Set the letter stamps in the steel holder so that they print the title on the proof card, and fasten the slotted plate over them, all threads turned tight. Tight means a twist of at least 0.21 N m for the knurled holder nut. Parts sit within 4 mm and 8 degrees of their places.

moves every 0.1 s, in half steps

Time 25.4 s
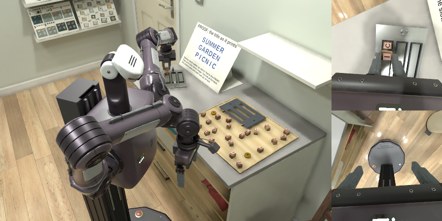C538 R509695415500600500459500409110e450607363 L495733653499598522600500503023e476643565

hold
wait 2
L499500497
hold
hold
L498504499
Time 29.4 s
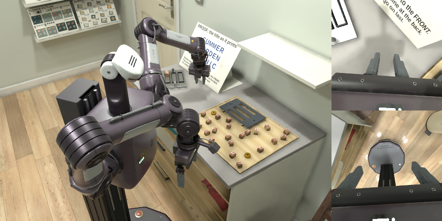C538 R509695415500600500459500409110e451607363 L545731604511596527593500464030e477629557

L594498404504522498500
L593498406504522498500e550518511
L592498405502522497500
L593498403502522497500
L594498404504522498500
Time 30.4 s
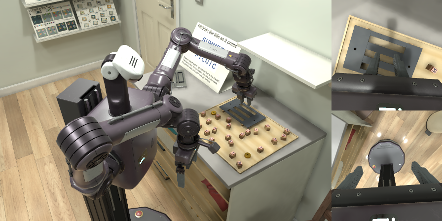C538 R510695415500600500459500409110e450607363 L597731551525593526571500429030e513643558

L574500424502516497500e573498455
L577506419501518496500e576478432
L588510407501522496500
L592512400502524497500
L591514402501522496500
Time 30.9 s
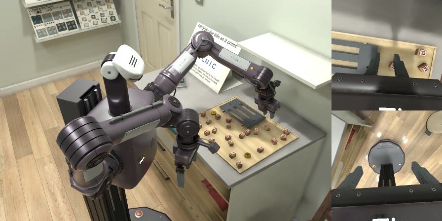C538 R510695415500600500459500409110e450607363 L621734528531592523557501418030e535640538

L577514416501520496500
L559512436501516496500
L536508459501510496500
L516502479499506497500
L506496492
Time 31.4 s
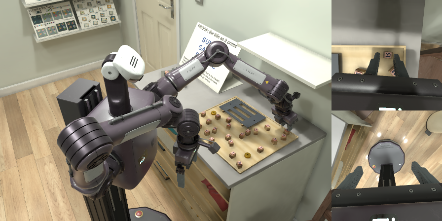C538 R510695415500600500459500409110e450607363 L635738513536591519546500411030e545643523

L499496497
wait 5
L497496501
hold
L496496499
L496496499
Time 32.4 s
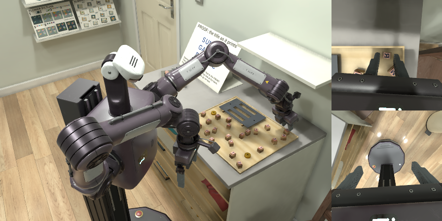C538 R510695415500600500459500409110e450607363 L635738512536591519546500411030e545642523

hold
L497500501
L497506498
L497512498
L497518498
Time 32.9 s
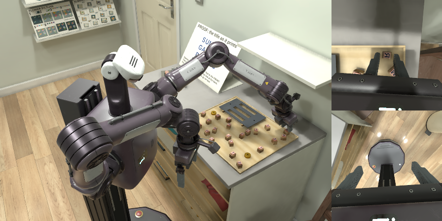C538 R510695415500600500459500409110e450607363 L635740512536591519546500411030e545643523

L497520498
L497518498
L497512501
L497504501501502498500
hold
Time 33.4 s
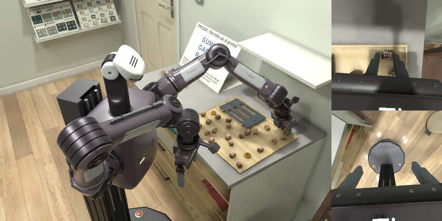C538 R510695415500600500459500409110e450607363 L635744512537591519546500411030e547645523

hold
L498496499500500500487
hold
hold
hold
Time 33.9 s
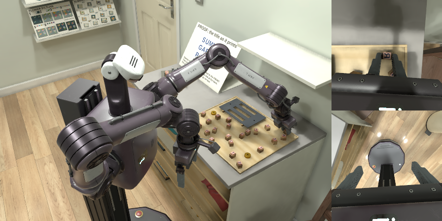C538 R510695415500600500459500409110e450607363 L635744512537591519545500411023e547645522

hold
hold
L496498499500500500492
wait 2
L498484499
L497470501
L494460501
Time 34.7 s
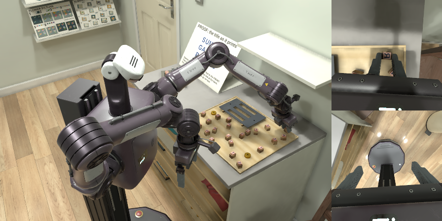C538 R510695415500600500459500409110e450607363 L635740512537591519545500411023e546644523

L490458508500498500500
L476462525500494500500
L459472547500488500500
L440476573500484500500
L425476592500480500500
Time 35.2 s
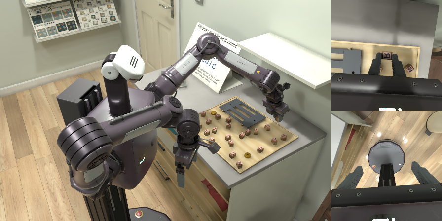C538 R510696415500600500459500409110e450607363 L627732523535591521552500415023e538639533

L416476602500476500500
L412476605502476501500
L414480601502478501500
L415484600502478501500e426496550
L413490603502476501500e426482533
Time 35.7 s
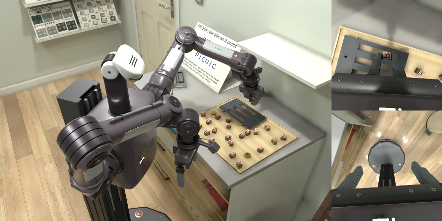C538 R510695415500600500459500409110e450607363 L602727554529591529571499429023e516640554

L411494606502474501500e426480525
L408498607502476501500e430478516
L411498606500476500500
L412498605500476500500
L412496605500476500500
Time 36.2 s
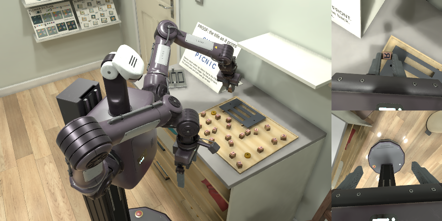C538 R509695415500600500459500409110e450607363 L577727584522591535585499448023e496633559

L412496605502476501500e447494504
L410498604502476501500
L410498604500476500500
L413498603500476500500
L413498603500478500500
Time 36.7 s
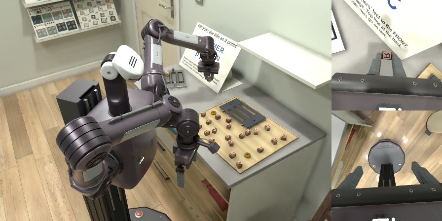C538 R509695415500600500459500409110e450607363 L553727614513591538595499469023e483632559

L411500602500478500500
L411504602502476501500
L411510602502476501500
L413512603500476500500
L414510601501478498500
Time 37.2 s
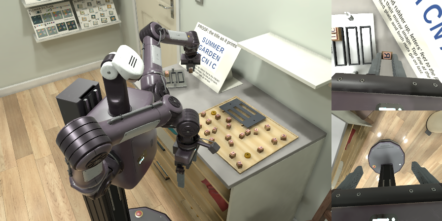C538 R510695415500600500459500409110e450607363 L529730643504592540600500491023e480636562

L422510590503480499500
L434510574502482501500
L455506550502488501500
L475504527502494501500
L486502510
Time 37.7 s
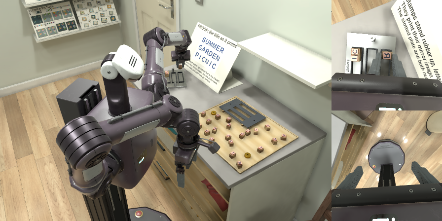C538 R510695415500600500459500409110e450607363 L516733659498591541600500503023e484643566

hold
hold
L498498499
hold
L498504499499498497500
L498508499
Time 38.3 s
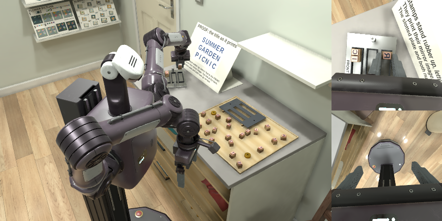C538 R510695415500600500459500409110e450607363 L516734659499591541600499504023e484644566

L498518499
L498526499
L498526499
L498524499
L498520499
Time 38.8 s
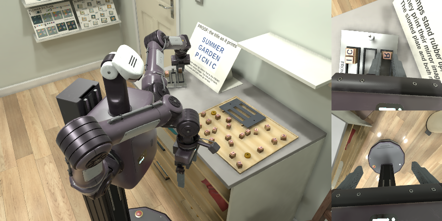C538 R510695415500600500459500409110e450607363 L516741659499591540600499504023e484647567

L498514499
L497508501
L497506501
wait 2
L497500501500500500510
L497500501500500500507
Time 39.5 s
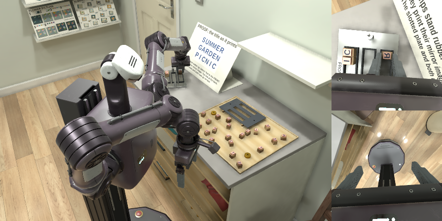C538 R509695415500600500459500409110e450607363 L516743659499591541600499504023e485649568

hold
hold
hold
L498500499
hold
